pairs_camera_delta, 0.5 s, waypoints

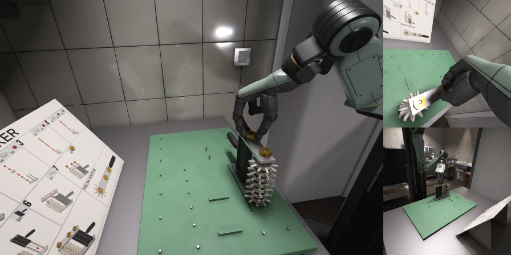R 156 10 467, 4 89 46, -71 -30 64, 17, tips 19 38 148, 31 73 150, 8 75 150, -13 51 68. Base. Camera 422, -4 -89 -46

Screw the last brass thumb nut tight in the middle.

position x=+1 y=-1 z=+1 rotation rx=+0.2 ry=+0.5 rz=+0.3 grip=-15 thumb thumb_x=+2 thumb_y=+9 thumb_z=-2 index index_x=-1 index_y=-6 index_z=-2 middle middle_x=+0 middle_y=-4 middle_z=-1 ring ring_x=+0 ring_y=+0 ring_z=+0 | base forward=+0 left=+0 turn_left=+0.0
